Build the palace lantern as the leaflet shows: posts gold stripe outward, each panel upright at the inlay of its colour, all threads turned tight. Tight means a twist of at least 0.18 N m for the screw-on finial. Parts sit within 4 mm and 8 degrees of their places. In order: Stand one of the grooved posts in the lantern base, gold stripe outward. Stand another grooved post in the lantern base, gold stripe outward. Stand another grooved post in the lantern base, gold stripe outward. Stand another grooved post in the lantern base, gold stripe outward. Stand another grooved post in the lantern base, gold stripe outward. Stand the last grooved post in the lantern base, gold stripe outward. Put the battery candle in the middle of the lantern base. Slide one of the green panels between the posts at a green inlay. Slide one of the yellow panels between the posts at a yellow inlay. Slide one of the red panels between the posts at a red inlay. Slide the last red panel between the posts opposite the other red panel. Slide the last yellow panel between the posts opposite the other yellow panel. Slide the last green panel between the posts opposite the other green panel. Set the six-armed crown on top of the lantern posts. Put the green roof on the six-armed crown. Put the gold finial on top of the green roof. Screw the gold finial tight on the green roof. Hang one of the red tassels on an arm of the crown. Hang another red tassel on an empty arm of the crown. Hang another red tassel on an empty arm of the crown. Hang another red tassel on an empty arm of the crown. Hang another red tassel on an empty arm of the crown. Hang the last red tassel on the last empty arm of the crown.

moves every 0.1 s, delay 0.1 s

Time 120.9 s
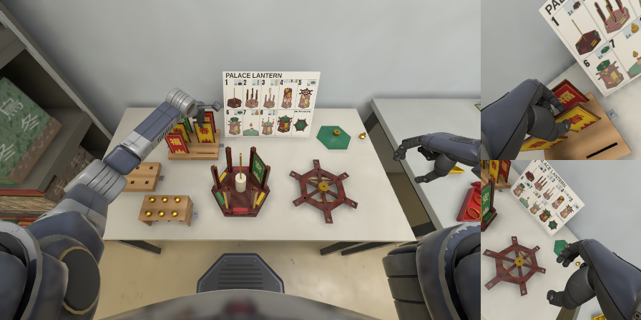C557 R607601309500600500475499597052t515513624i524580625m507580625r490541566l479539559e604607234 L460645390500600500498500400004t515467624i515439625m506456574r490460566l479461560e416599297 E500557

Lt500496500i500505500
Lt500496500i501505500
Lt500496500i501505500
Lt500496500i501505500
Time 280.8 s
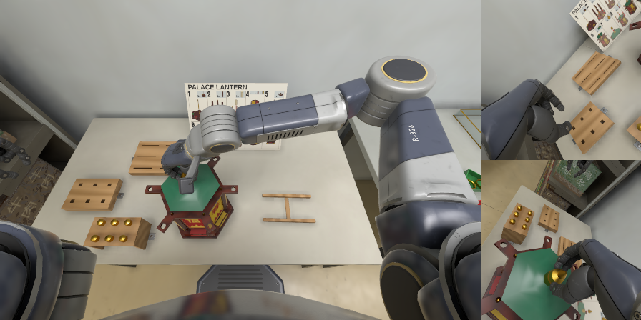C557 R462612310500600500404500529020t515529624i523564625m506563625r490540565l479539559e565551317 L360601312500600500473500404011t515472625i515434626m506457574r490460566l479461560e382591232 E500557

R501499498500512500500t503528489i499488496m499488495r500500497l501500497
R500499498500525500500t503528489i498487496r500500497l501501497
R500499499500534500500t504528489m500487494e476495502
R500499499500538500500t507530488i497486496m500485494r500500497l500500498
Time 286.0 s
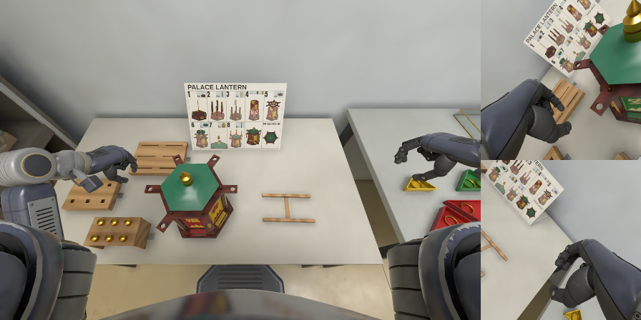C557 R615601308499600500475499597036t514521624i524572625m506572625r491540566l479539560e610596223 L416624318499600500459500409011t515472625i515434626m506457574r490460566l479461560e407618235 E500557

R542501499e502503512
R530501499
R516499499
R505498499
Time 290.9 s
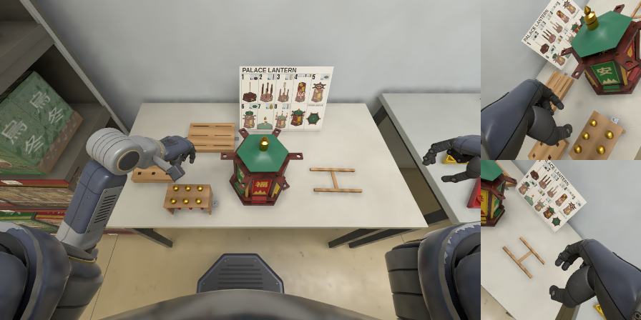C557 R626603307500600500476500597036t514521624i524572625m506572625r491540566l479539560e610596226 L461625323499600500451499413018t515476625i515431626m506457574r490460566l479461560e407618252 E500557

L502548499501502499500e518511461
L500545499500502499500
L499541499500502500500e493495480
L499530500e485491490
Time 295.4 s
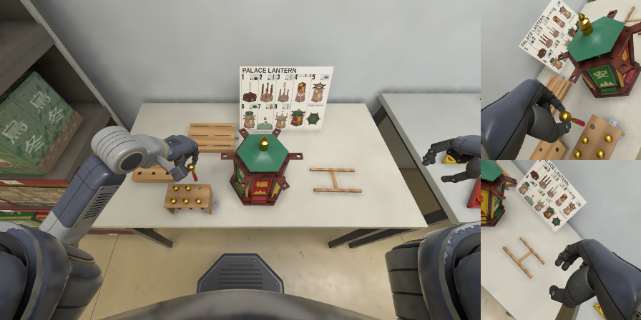C557 R626603308500600500476500597036t514521624i524572625m506572625r491540566l479539560e611596226 L464614322500600500449500414007t515469624i515438626m506455563r490458556l478459552e395606266 E500557

L531460495r499498499l500499499e506470563
L541470493e519472563
L548481491500500499500e531476557
L552489491e539481550
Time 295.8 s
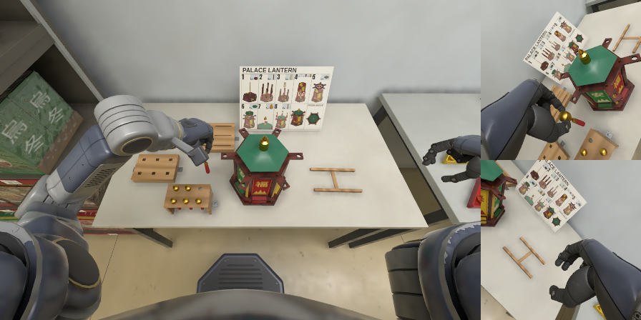C557 R626602307500600500476500597036t514521624i524572625m506572625r491540566l479539560e611596226 L481600319500600500449500414007t515469624i515438626m506455563r490457556l478458551e403593292 E500557

L553494493e546483544
L553496496e549484537
L552496501e549484530
L552495507e549485523
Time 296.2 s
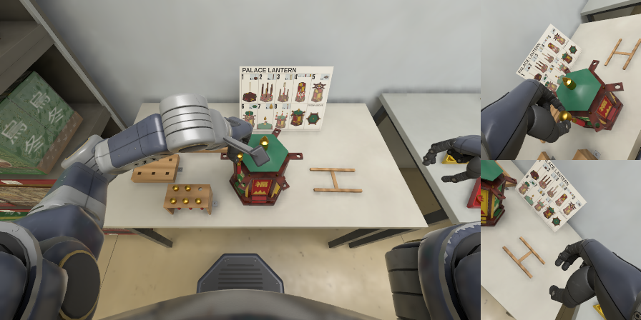C557 R626603307500600500476500597036t514521624i524572625m506572625r491540566l479539560e610596226 L504598318500600500449500414007t515469624i515438626m506455563r489457556l478458551e424585309 E500557

L550496512e545485517
L548496517e540485513
L546496522e538486509
L545496527e536486506
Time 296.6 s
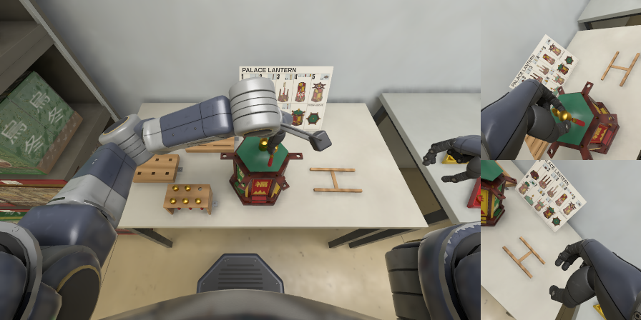C557 R625602307500600500476500597036t514521624i524572625m506572625r491540566l479539560e610596226 L527596325499600500449499414007t515469624i515438626m506455563r489457556l478458551e443578315 E500557

L544499529e534487503
L542504529e534491500
L536513525e528496498
L526525518
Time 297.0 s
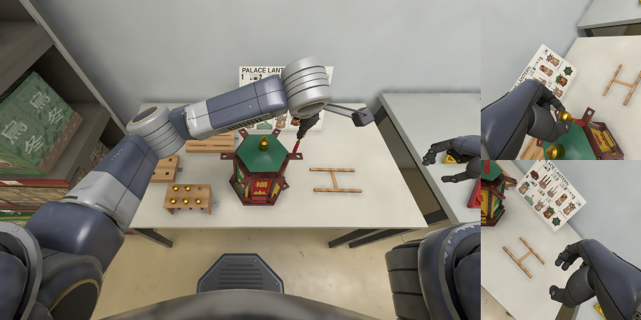C557 R625603307500600500476500597036t514521624i524572625m506572625r491540566l479539560e610596226 L546598337499600499449499414007t515469624i515438626m506455563r489457556l478458551e458574316 E500557

L514528511
L504522504
L498513501
hold
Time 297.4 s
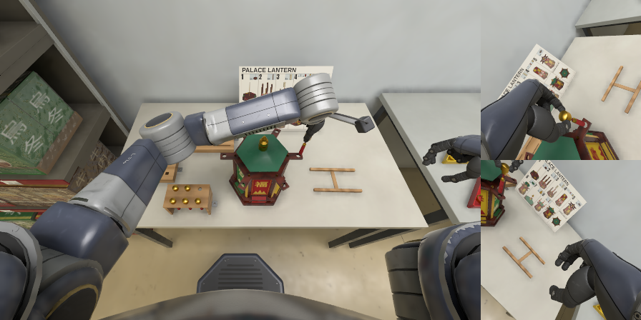C557 R625602307500600500476500597036t514521624i524572625m506572625r491540566l479539560e610596226 L550608340500600500449500414007t515469624i515438626m506455563r489457556l478458551e460578314 E500557

L498501499
hold
hold
L498501501
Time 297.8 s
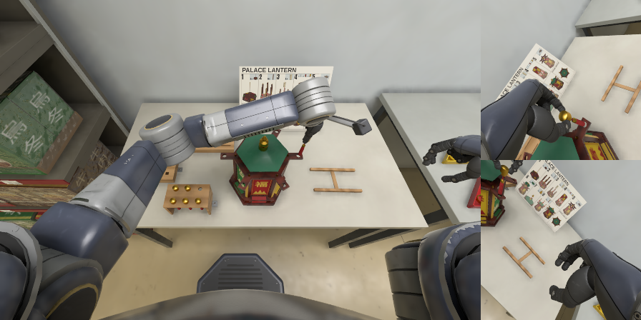C557 R625602307500600500476500597036t514521624i524572625m506572625r491540566l479539560e610596226 L550608340500600500449500414007t515469624i515438626m506455563r489457556l478458551e460578314 E500557

L498503501
L498504500
L498503499
L499504499
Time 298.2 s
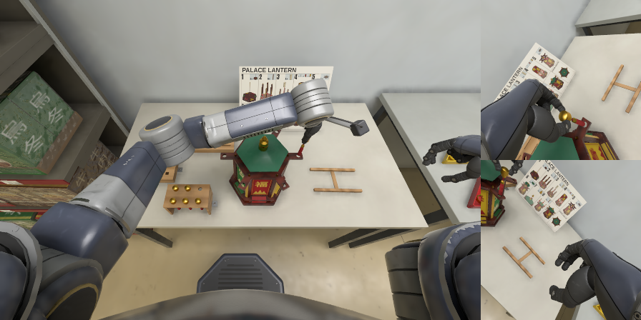C557 R625602307500600500476500597036t514521624i524572625m506572625r491540566l479539560e610596226 L550610341500600500449500414007t515469624i515438626m506455563r489457556l478458551e459579314 E500557

L499505499
L499503499
hold
hold
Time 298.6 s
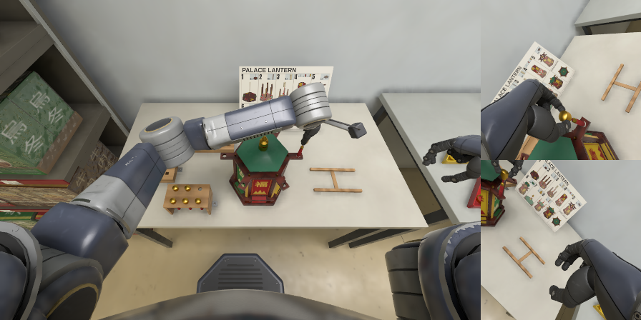C557 R625602307500600500476500597036t514521624i524572625m506572625r491540566l479539560e610596226 L550612341500600500449500414007t515469624i515438626m506455563r489457556l478458551e459580313 E500557

hold
hold
L499499498
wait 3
L499509498
L499520498
L498527498501500499500e496512496
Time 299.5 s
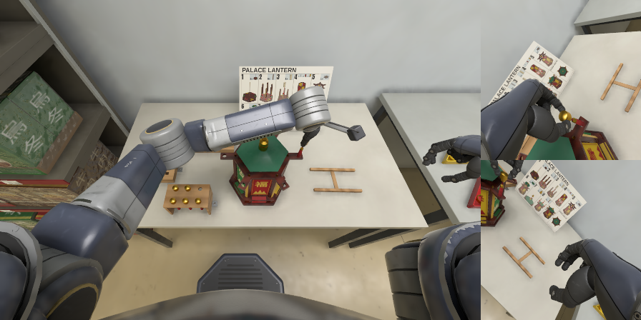C557 R625602307500600500476500597036t514521624i524572625m506572625r491540566l479539560e610596226 L550616341500600500449500414007t515469624i515438626m506455563r489457556l478458551e459583313 E500557

L498528498502500499500e495512496
L498526497e497512495
L499522498e498510495
L499515499
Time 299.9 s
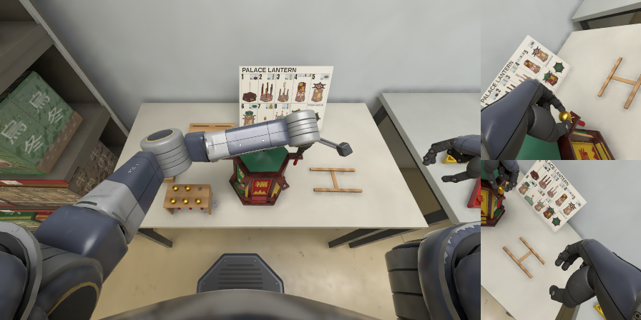C557 R625602307500600500476500597036t514521624i524572625m506572625r491540566l479539560e610596226 L550628340501600502449502414007t515469624i515438626m506455563r489457556l478458551e457588311 E500557

L499510499
hold
L499500499501500499500
hold
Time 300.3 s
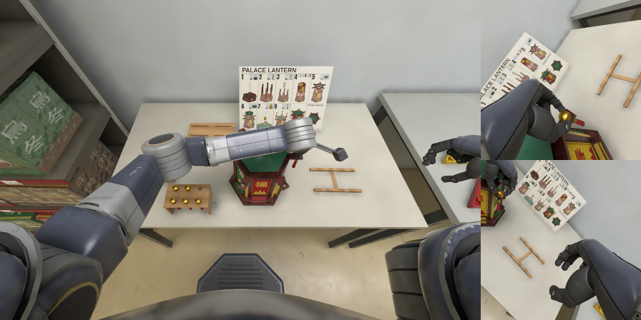C557 R625603307500600500476500597036t514521624i524572625m506572625r491540566l479539560e610596226 L550630340501600502449503414007t515469624i515438626m506455563r489457556l478458551e457589310 E500557

hold
Lt500492498i501510497
Lt500497499i500503499
Lt500501500i500499500
Lt500502500i500498500
Lt500503500i500497500
Lt500504500i500496500
Lt500506500i500493500m500502503r500502504l501502504
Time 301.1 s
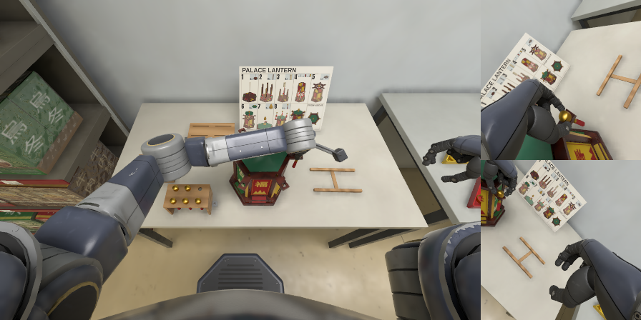C557 R625603307500600500476500597036t514521624i524572625m506572625r491540566l479539560e610596226 L550630340501600502449503414013t515473624i515435626m506455563r489457556l478458551e456589310 E500557

Lt500503500i500495499m500501507l500501503
Lm500499507r500502507l501502506
Lm500500506r500501504l500501503
L499497499m500500505l500500503
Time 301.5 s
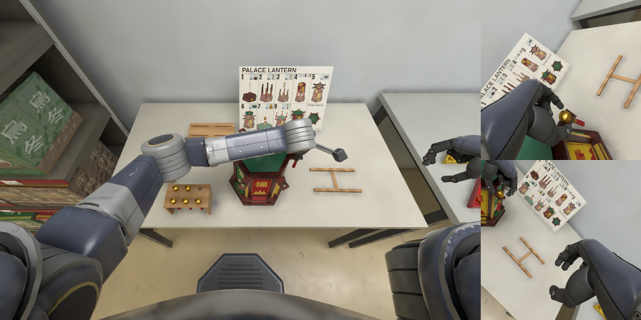C557 R625603307500600500476500597036t514521624i524572625m506572625r491540566l479539560e610596226 L550630340501600502449503414018t515476624i515430625m506456570r490459562l478460556e456589310 E500557

L499488499i500501500r500500502l500500502
L497476497500499500500
L487470489500497500500r500500502
L477471480500495500500r500500502l501500501e487493505
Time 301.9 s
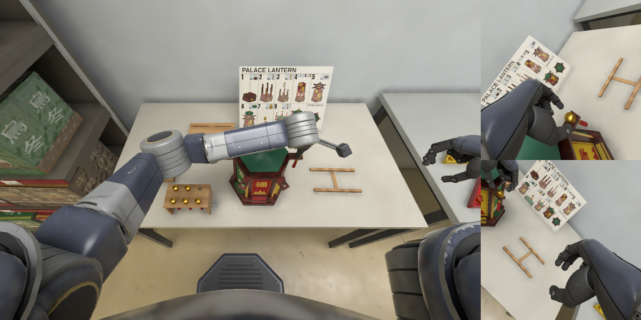C557 R625603307500600500476500597036t514521624i524572625m506572625r491540566l479539560e610596226 L547622338501600502451503413018t515476624i515430625m507456574r490459564l478460558e455587311 E500557

L468481473500493501500
L462494468499492501500
L460503466499492500500l500501501
L459507467499493500500e475516491
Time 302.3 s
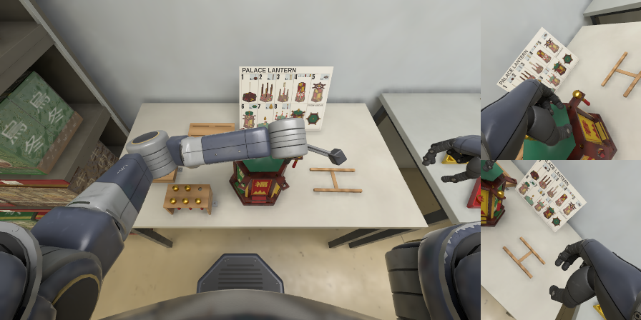C557 R625603307500600500476500597036t514521624i524572625m506572625r491540566l479539560e610596226 L532618326501600502461503408018t515476624i515430625m507456574r490459566l479461559e446590310 E500557

L458508469499494501500e473515490
L457509471499494501500e472515488
L455509474499494501500e468515485
L452509478499494501500e464514481
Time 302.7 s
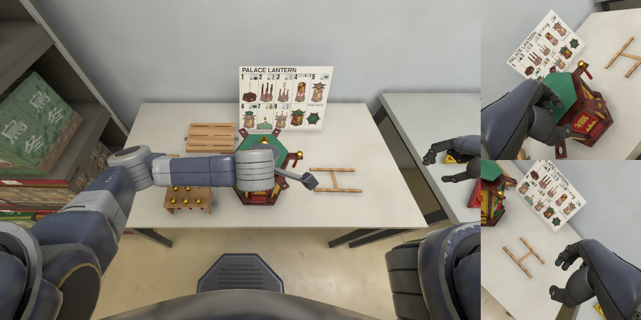C557 R625602307500600500476500597036t514521624i524572625m506572625r491540566l479539560e610596226 L514621314501600502469502405018t515476624i515430625m507456574r490459566l478461560e433597305 E500557

L450510484499494501500e459512477
L450510488500494501500e455508474
L449509493500494500500e451503469
L449509497499494500500e448498465
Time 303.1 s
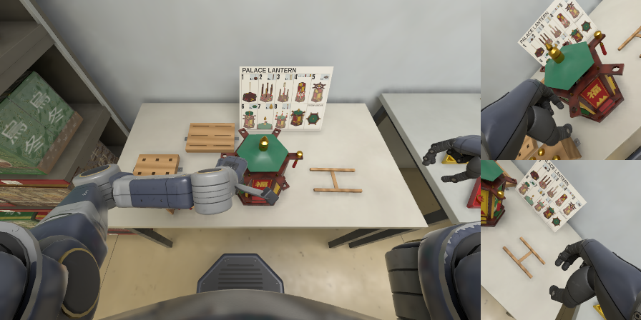C557 R625603307500600500476500597036t514521624i524572625m506572625r491540566l479539560e610596226 L492625310501600502478502402018t515476624i515430625m507456574r490459566l478461560e412601293 E500557

L449511499499493501500e449492461
L451514500499493501500e452487456
L456522499499493500500e457485454
L461531499500493500500e467485456
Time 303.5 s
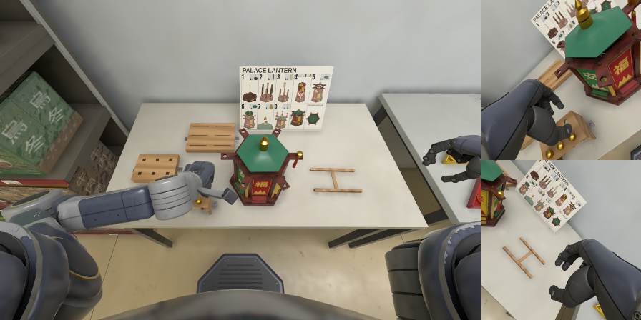C557 R626603307500600500476500597036t514521624i524572625m506572625r491540566l479539560e611596226 L471633310501600500488500401018t515476624i515430625m507456574r490459566l478461560e390596274 E500557

L470539499500493501500e479491466
L481544499499494500500e491498477
L490541500500495500500e499504486
L496533500500497500500e503507493
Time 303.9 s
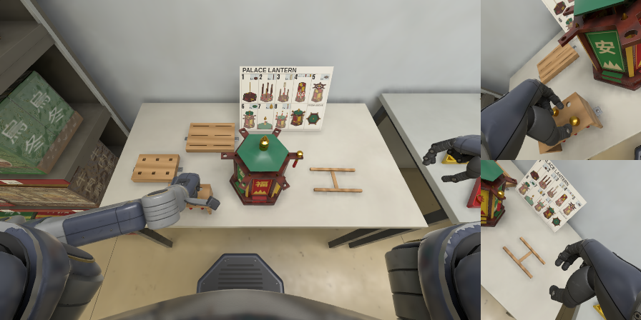C557 R626602308500600500476500597036t514521624i524572625m506572625r491540566l479539560e611596226 L462651310500600500498500400018t515476624i515430625m507456574r490459566l478461560e385594263 E500557

L499524499
L499515499
L499507499
hold
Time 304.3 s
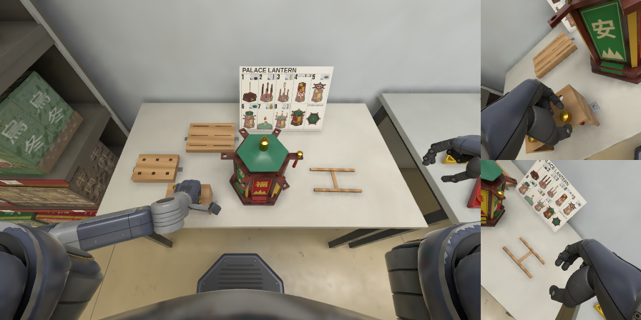C557 R626603308500600500476500597036t514521624i524572625m506572625r491540566l479539560e611596226 L462658310500600500498500400018t515476624i515430625m507456574r490459566l478461560e385596262 E500557

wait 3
L500500499
hold
L500500500
hold
hold
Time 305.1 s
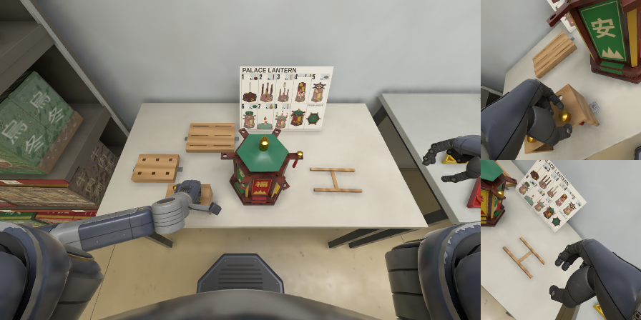C557 R626602308500600500476500597036t514521624i524572625m506572625r491540566l479539560e611596226 L462659310500600500498500400018t515476624i515430625m507456574r490459566l478461560e386596262 E500557

hold
Lt500495500i499504500
hold
Li500504500
Lt500496500i500504500
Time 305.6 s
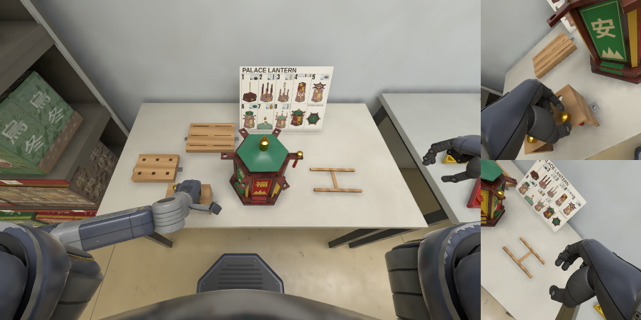C557 R626603308500600500476500597036t514521624i524572625m506572625r491540566l479539560e611596226 L462659310500600500498500400011t515471624i515434625m507456574r490459566l478461560e386596262 E500557

Lt500496500i500504500
Li500504500
Lt500501500i500501500
Lt501496499i501505499l501499499
Lt501491497i502509497m500500497r500500497l501500497
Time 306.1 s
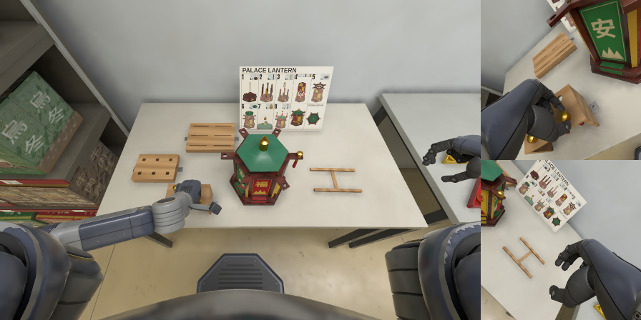C557 R626603308500600500476500597036t514521624i524572625m506572625r491540566l479539560e611596226 L462659310500600500498500400008t515469624i515437625m507456574r490459566l479461559e386596262 E500557

Lt501490497l501499497
L499494499t501489497i501509497m500500497r500500497
L499482498m500500497r500500497l501499497
L499473499i501510497m500500497
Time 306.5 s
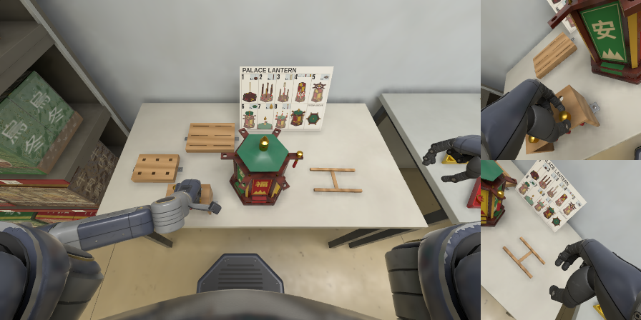C557 R626603308500600500476500597036t514521624i524572625m506572625r491540566l479539560e611596226 L462655310500600500498500400006t515468624i516437625m507456570r490459562l479460556e385596262 E500557

L500469499m500500497r500500497
L500467499m500500497r500499497l500500498
L499466499m500500497l500500498
L499464500m500500497r500499497l500500498e501495511
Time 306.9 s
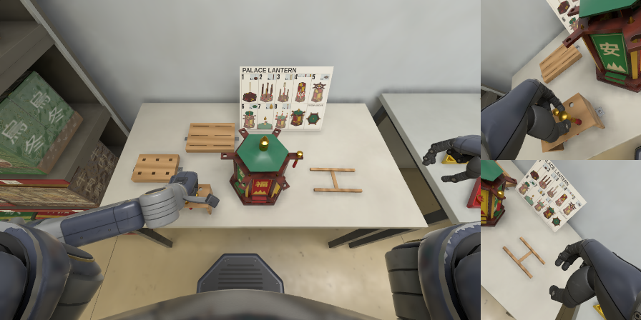C557 R626603308500600500476500597036t514521624i524572625m506572625r491540566l479539560e611596226 L462641310500600500498500400006t515468624i515438625m507456566r490459559l479460553e384594264 E500557

L500461501e503497515
L503458505m500499498r500499498l500499499e509500523
L507455512500499500500e515500535
L512458520e521496545
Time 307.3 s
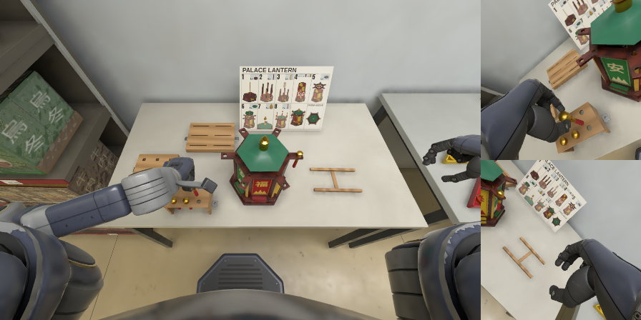C557 R626602308500600500476500597036t514521624i524572625m506572625r491540566l479539560e611596226 L463622314500600500499500400007t515468624i515438625m507455564r490458557l478459552e388593274 E500557

L517465529e524490549
L521472535e526486547
L523479539e526485540
L524485542e525485534
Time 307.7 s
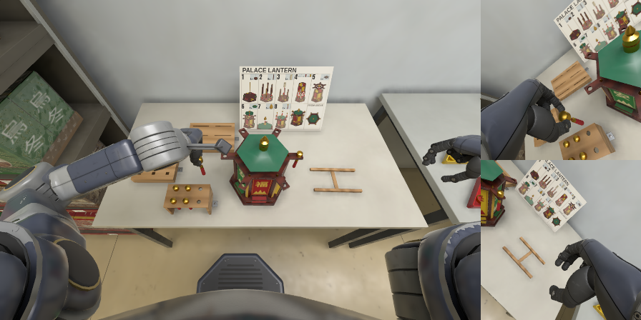C557 R626603307500600500476500597036t514521624i524572625m506572625r491540566l479539560e610596226 L473609328500600499499499400007t515468624i515438625m507455563r490458556l478459551e400587294 E500557

L526489542e526485530
L528490540e528485528
L531489537
L535489534
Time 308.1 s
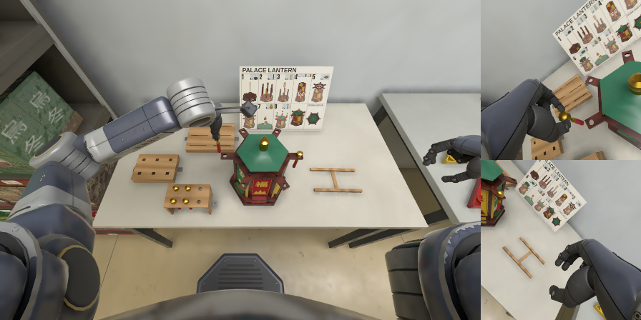C557 R626602307500600500476500597036t514521624i524572625m506572625r491540566l479539560e611596226 L486604346500600499499499400007t515468624i515438625m507455563r490458556l478459551e413580307 E500557

L538489531
L541490527e538484519
L543490522e542481517
L545490519e543484513
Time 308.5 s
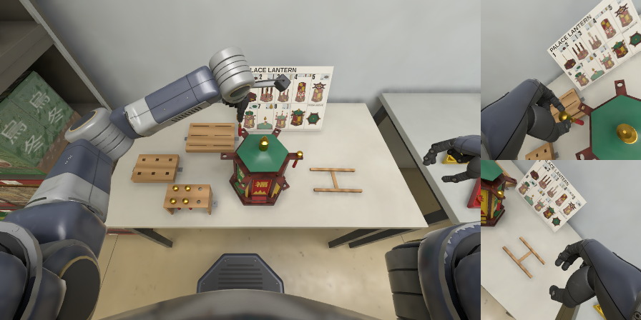C557 R626603307500600500476500597036t514521624i524572625m506572625r491540566l479539560e610596226 L505600358500600499499499400007t515468624i515438625m507455563r490458556l478459551e431573316 E500557

L546491517e547484510
L546494517e547485506
L546499516e547489501
L540509514e541496497
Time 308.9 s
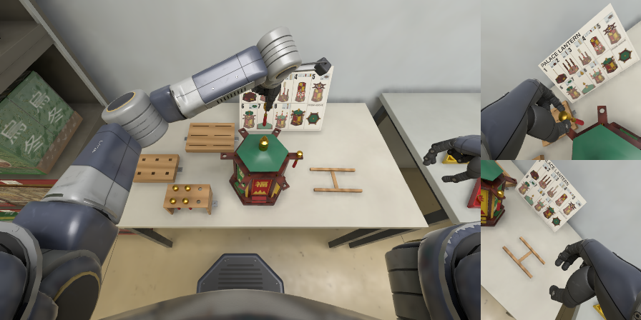C557 R625602307500600500476500597036t514521624i524572625m506572625r491540566l479539560e610596226 L526597365500600499499499400007t515468624i515438625m507455563r490458556l478459551e452566318 E500557

L528522510e528502496
L514526506e514508496
L503520503
L498512500
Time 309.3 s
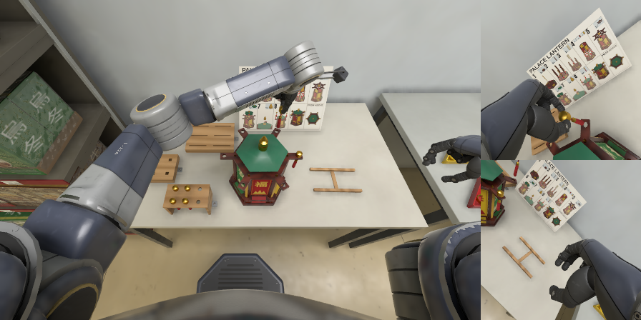C557 R625603307500600500476500597036t514521624i524572625m506572625r491540566l479539560e610596225 L535607368500600499499499400007t515468624i515438625m507455563r490458556l478459551e460569316 E500557

hold
hold
L499500499
hold
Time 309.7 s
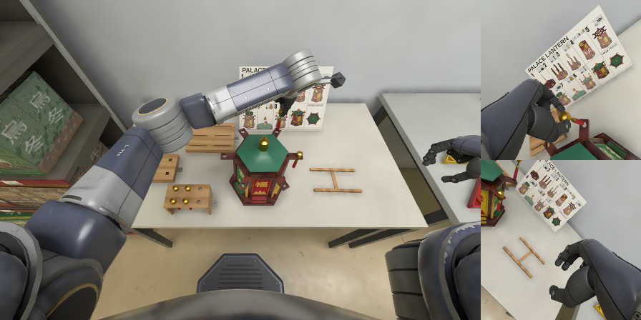C557 R625603307500600500476500597036t514521624i524572625m506572625r491540566l479539560e610597226 L535608368500600500499500400007t515468624i515438625m507455563r490458556l478459551e460569316 E500557

hold
L498499499
L497499499
hold
hold
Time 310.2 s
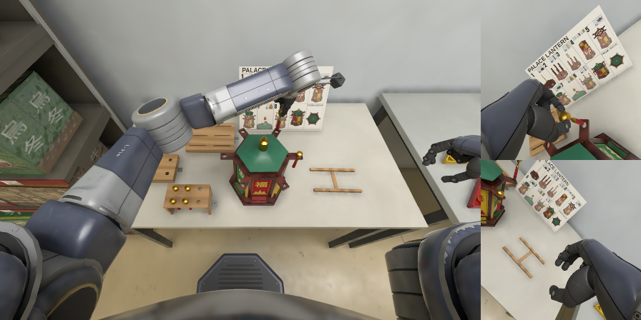C557 R625603307500600500476500597036t514521624i524572625m506572625r491540566l479539560e610596226 L534608369500600500499500400007t515468624i515438625m507455563r490458556l478459551e460570316 E500557

hold
L499501497
L499502496
L498503497
L498503498
